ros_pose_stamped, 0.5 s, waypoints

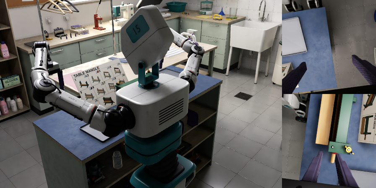R 448 -486 267, 1 13 -99, 100 0 1, 36. L 538 257 289, 0 0 -100, 0 100 0, 128. Base. Camera -725 835 922, 64 -63 -44, -71 -71 -2
right_pose: {position: {x: 0.4482, y: -0.4862, z: 0.2672}, orientation: {x: -0.704, y: -0.707, z: -0.047, w: 0.042}}
right_gripper: {position: 0.0358}
left_pose: {position: {x: 0.5375, y: 0.2574, z: 0.2890}, orientation: {x: 0.001, y: -1.000, z: 0.001, w: 0.000}}
left_gripper: {position: 0.1280}
base: {forward: 0.0000, left: 0.0000, turn_left: 0.000}

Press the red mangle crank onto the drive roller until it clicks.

right_pose: {position: {x: 0.3799, y: -0.4767, z: 0.2827}, orientation: {x: -0.705, y: -0.709, z: -0.005, w: 0.005}}
left_pose: {position: {x: 0.5375, y: 0.2570, z: 0.2890}, orientation: {x: 0.001, y: -1.000, z: 0.001, w: 0.000}}
base: {forward: 0.0000, left: -0.0002, turn_left: 0.000}
